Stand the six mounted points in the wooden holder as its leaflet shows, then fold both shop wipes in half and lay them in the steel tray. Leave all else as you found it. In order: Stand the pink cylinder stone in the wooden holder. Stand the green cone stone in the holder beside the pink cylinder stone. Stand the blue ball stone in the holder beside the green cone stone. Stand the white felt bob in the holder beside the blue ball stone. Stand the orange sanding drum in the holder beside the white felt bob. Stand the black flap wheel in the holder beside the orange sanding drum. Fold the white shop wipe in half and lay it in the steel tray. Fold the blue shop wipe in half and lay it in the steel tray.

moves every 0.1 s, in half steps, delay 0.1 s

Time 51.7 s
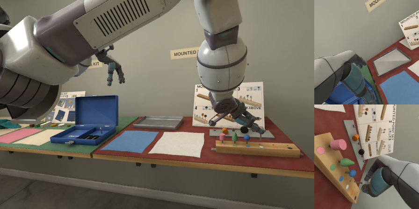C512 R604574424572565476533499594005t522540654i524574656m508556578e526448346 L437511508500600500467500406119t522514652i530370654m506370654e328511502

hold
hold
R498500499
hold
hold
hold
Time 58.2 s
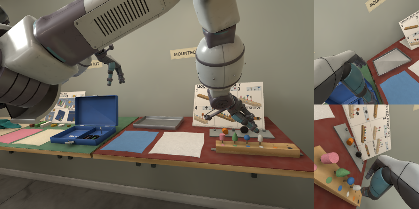C512 R601571429562575477545489589017t521532653i523584655m509554593e526448346 L436510508501600500467500406119t522514652i530370654m506370654e328511502

R483496538546538523500e518556455
R483496538546538523500e520564456
R480504535546538523500e519574458
R480506535547538522500e517580457
R480512535547538522500e516586465
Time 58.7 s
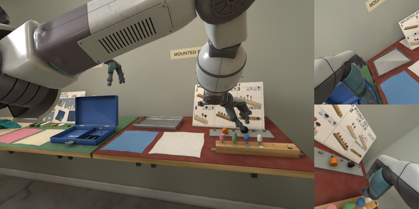C512 R596571440538592497577470556017t521532653i523584655m509554593e531463335 L437511508501600500467500406119t522514652i530370654m506370654e328511502

R482512536549538522500e513578477
R480516535548538524500e509558491
R477518536546538523500e507534510
R475520535546538523500e505516527
R474522537547536522500
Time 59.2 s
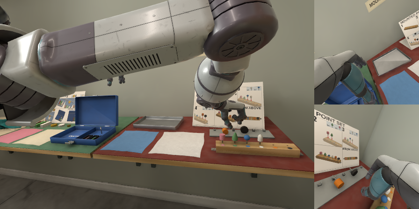C512 R590575451523593527596473511017t521532653i523584655m509554593e534480332 L437511508500600500467500406119t522514652i530370654m506370654e328511502

R474526537546536523500
R478526534545536523500
R483520527536530518500
R486514520525520512500
R491508511515512507500
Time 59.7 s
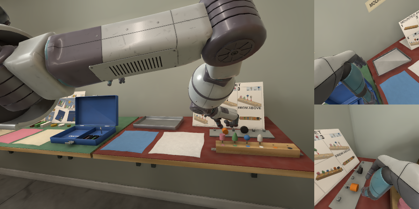C512 R584580461520580556596495473017t521532653i523584655m509554593e535481341 L437511508500600500467500406119t522514652i530370654m506370654e328511502

hold
hold
hold
hold
hold
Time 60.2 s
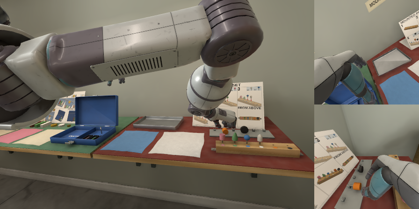C512 R583581463521577560594500467017t521532653i523584655m509554593e535482343 L437511508500600500467500406119t522514652i530370654m506370654e328511502

hold
R506506511500496500500
R511512525500492500500
R519520540500490500500
R524528548500488500500e502510545
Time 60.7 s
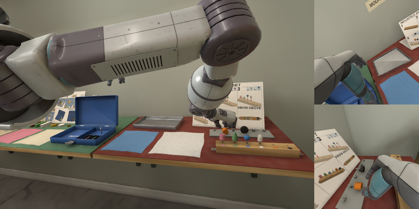C512 R584582465519577561595500470017t521532653i523584655m509554593e535481346 L437511508500600500467500406119t522514652i530370654m506370654e328511502

R519534544500488500500e501520540 Le503502499
R514540528499492502500
R506530516
R501530503
R500516500
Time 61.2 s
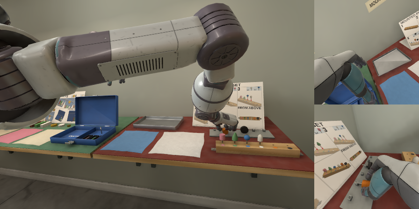C512 R588591474514577562598500478017t521532653i523584655m509554593e535483357 L437511508500600500467500406119t522514652i530370654m506370654e328511502

hold
R500500500
hold
hold
Rt500501500i500499500
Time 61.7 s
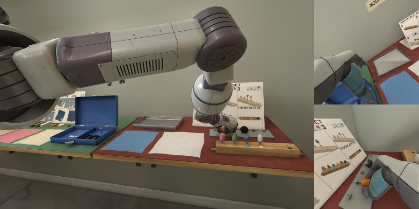C512 R588593474514577562597500478017t521532653i523584655m509554593e535484358 L437511508500600500467500406119t522514652i530370654m506370654e328511502

Rt500504500i501496500
hold
Rt500504500i501495500
Rt500501500i500498500
Rt500506498i500493498m500500498
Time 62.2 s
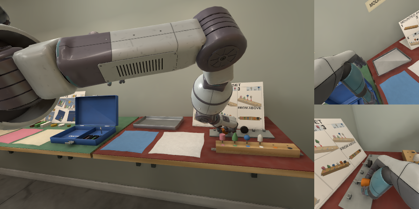C512 R588593474514577562597500478013t522534653i523582655m509554593e535484358 L437511508500600500467500406119t522514652i530370654m506370654e328511502

Rt501512497i501488497m500499496
Rt501513496i502487496
R500498500t501514497i502487497m500500496
R500486500499498497500m500500496
R501470498495496496500m500500496
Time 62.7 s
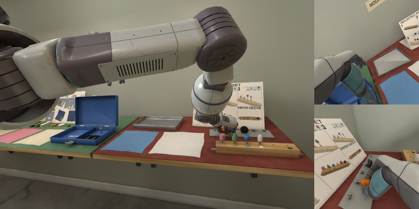C512 R588593474514577562597500478011t522536653i523580655m509554589e535484358 L437511508500600500467500406119t522514652i530370654m506370654e328512502

R506446492486488492500i502486496m500500496
R513432482475480487500
R522438466465474480500m500500496
R529452452459468475500
R534464445457466474500m500500497e496472456
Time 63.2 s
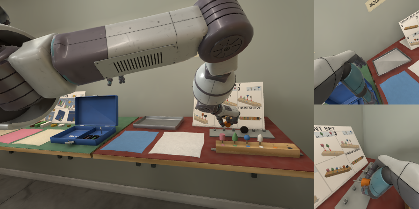C512 R591580470515585550599488492011t521536653i523580655m509554583e535478350 L437511508500600500467500406119t522514652i530370654m506370654e328511502

R534470445455464473500m500501498
R535474443455464473500
R534478441454466475500m500502498
R534482441454466475500e490458482
R534484441455466473500e487446494
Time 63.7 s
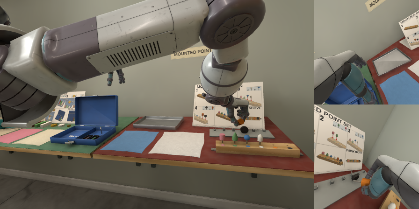C512 R599574455523595522591471529011t521536653i523580655m509555580e533471339 L437511508500600500467500406119t522514652i530370654m506370654e328512502

R532486440455466473500e485440504
R532488440455466473500e482436511
R531488442455466473500
R529492441454466475500
R529498441454466475500
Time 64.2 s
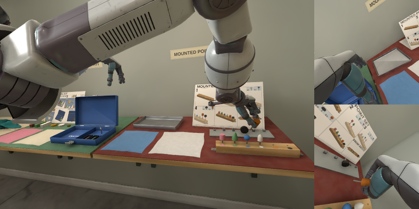C512 R609569436546588491565473571012t521536653i523580655m509556578e529456340 L437511508500600500467500406119t522514652i530370654m506370654e328512502

R528504444455466473500
R524516452458470476500e495482522
R518526464463474479500e498494523
R509530480474480486500e503506521
R501530492484488491500e505514513
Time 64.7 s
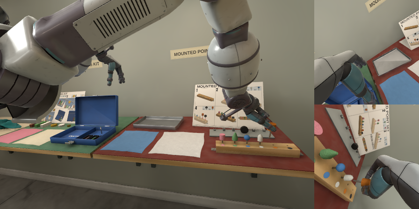C512 R616571421569569477537495593012t521536653i523580655m509556578e527450344 L437511508500600500467500406119t522514652i530370654m506370654e328511502

R500514500
hold
hold
hold
Rm499498502
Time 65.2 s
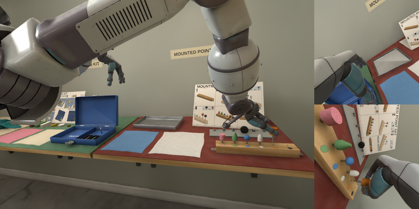C512 R617574420573564476532500595012t521536653i523580655m509556578e528452346 L437511508500600500467500406119t522514652i530370654m506370654e328512502

hold
hold
Rm499498502
hold
hold
Rm500498501
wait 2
R499504497
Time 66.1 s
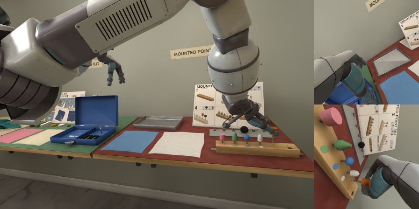C512 R617575420573564476532500595009t521536653i523580655m508551582e528452346 L437511508500600500467500406119t522514652i530370654m506370654e328512502

R499508497498500499500
R501510498
R504508500
R506508501
R504506500
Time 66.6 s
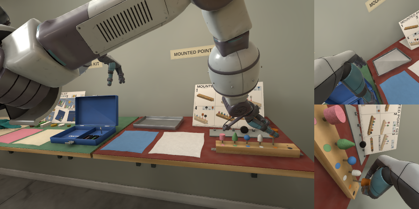C512 R617577420573564475532501595009t521536653i523580655m508551582e528453346 L437511508500600500467500406119t522514652i530370654m506370654e328512502

R500506500
R497506501
hold
hold
hold
R500504500
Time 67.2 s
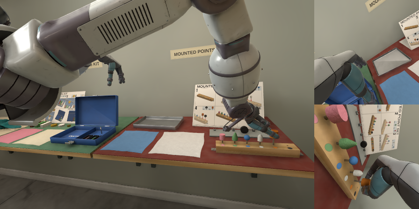C512 R617578420573564475532501595009t521536653i523580655m508551582e529455346 L437511508500600500467500406119t522514652i530370654m506370654e328512502

R500510500
R500516500
R500516500
R501516498
R500512500
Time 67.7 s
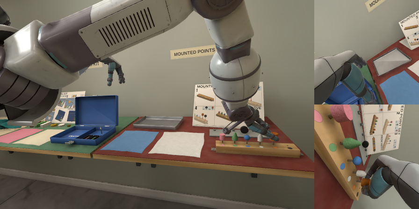C512 R617581420573564475532501595009t521536653i523580655m508551582e530457345 L437511508500600500467500406119t522514652i530370654m506370654e328512502

R500508500
hold
hold
Rt501510498i502490498m500499501
Rt500503499i500497499
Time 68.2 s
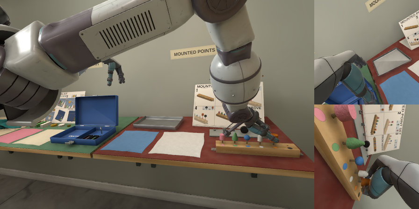C512 R617582420573564475532501595009t521536653i523580655m508551582e530459345 L437511508500600500467500406119t522514652i530370654m506370654e328512502

Rt500499500i500501500m500501500
Rm500501499
Rt500499500
Ri500501500
Rt500497500i499503500
Rt501493500i499507500m500500503
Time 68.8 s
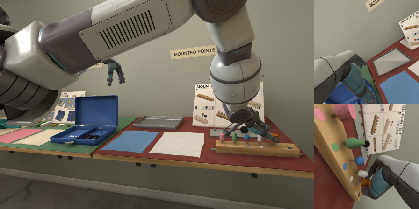C512 R617583420573564475532501595013t521534653i523583655m508551582e530459345 L437511508500600500467500406119t522514652i530370654m506370654e328512502

Ri499507500m501500503
Ri499504500m501501507
Rt500498500i500501500m501502506
Rm500503506
R500496500m500502504
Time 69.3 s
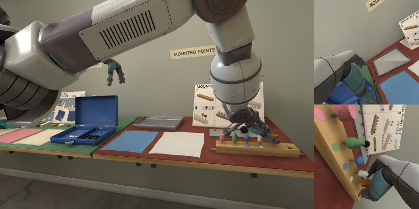C512 R617583420573564475532501595023t522527653i522590655m509552588e530459345 L437511508500600500467500406119t522514652i530370654m506370654e328512502

R500484500m500501502e495482506
R500470500m500501502e490468508
R498450504502500501500
R498440504505504504500
R497440516519516511500
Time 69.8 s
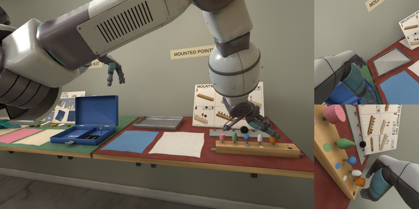C512 R617575420573564476532500595025t521527653i522590655m509554593e528454346 L437511508500600500467500406119t522514652i530370654m506370654e328512502

R496456527534528518500
R496476533540534523500e502506486
R498486534545536523500e506518481
R496494533545536523500e512532475
R492498532545534523500
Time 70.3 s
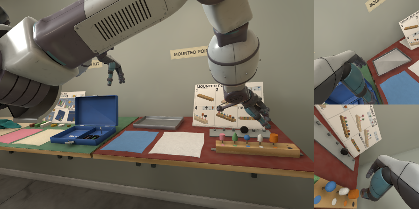C512 R615567428554582483558478578025t521527653i522590655m509554593e527451342 L437511508500600500467500406119t522514652i530370654m506370654e328511502

R492500532545534523500
R495504531545536523500
R494508532545536523500e516568470
R494512532545534523500e514570474
R494516532545534523500e513572477
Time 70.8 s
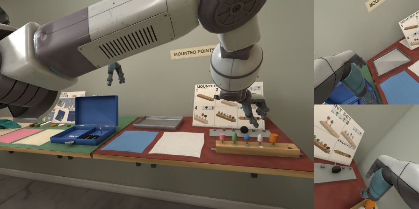C512 R613568437535594503582467546025t521527653i522590655m509554593e531465333 L437511508500600500467500406119t522514652i530370654m506370654e328511502

R493518530545536523500e511570485
R491520529545536521500e508552497
R490526531545534521500 Le497496501
R490528533545534523500
R490530533545534523500
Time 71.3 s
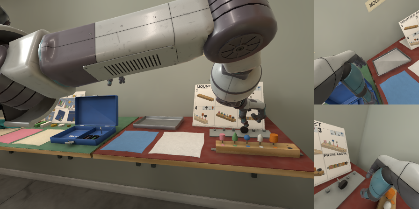C512 R610574448522591537597477499025t521527653i522590655m509554593e534480332 L437511508500600500467500406119t522514652i530370654m506370654e328511502

R489532530541534521500
R489528528537530519500
R493520521528522515500
R496514514517514510500
R497504507509506504500
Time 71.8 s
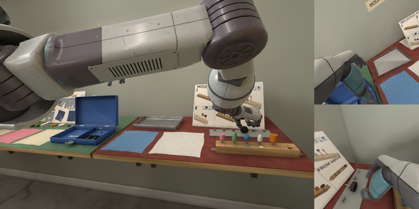C512 R608580455520578559595498469025t521527653i522590655m509554593e535483339 L437511508500600500467500406119t522514652i530370654m506370654e328511502

hold
hold
R500500500500500500500
hold
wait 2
R505506513
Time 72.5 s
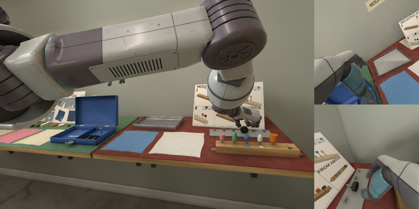C512 R608580456521577561595500468025t521527653i522590655m509554593e535483340 L437511508500600500467500406119t522514652i530370654m506370654e328511502

R510512531500498500500
R517520550500496500500
R522526558500496500500
R518532552
R512536536500498500500
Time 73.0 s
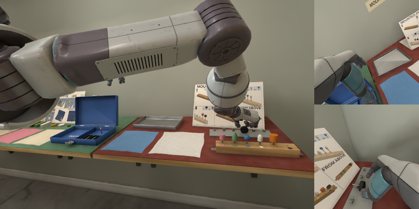C512 R612584465519577561595500470025t521527653i522590655m509554593e535481354 L437511508500600500467500406119t522514652i530370654m506370654e328511502

R507534519
R502530505
R499516502
hold
hold
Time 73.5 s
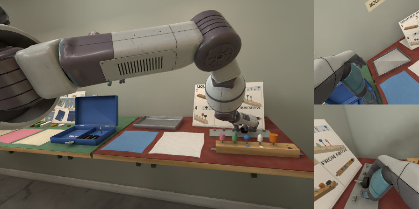C512 R613592470519577561596500471025t521527653i522590655m509554593e534484364 L437511508500600500467500406119t522514652i530370654m506370654e328511502

hold
Rt500502500i500497500
Rt500505500i501494500
hold
Rt500504500i501494500
Ri500496499m500500499
Rt501508498i501491498m500500497
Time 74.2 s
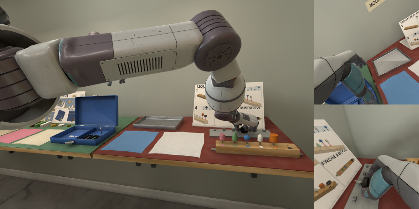C512 R614592470519577561596500471021t522529653i523586655m509554593e534484364 L437511508500600500467500406119t522514652i530370654m506370654e328511502

Rt501513497i502486496m500499496
Rt501514497m500500496
R500498500t501515497i502485497m500500496
R500486500498498499500m500500496
R500468500495494496500m500500496
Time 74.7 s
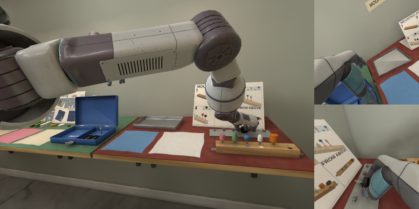C512 R614592470519577561596500471019t522530653i523585655m509554588e534484364 L437511508500600500467500406119t522514652i530370654m506370654e328511502

R503446493484488491500i502485496m500500496
R507434479474480486500e496450474 Le500498500
R512438464465472480500m500500496e495444473
R516454450458466476500e495452472
R519470445454464475500
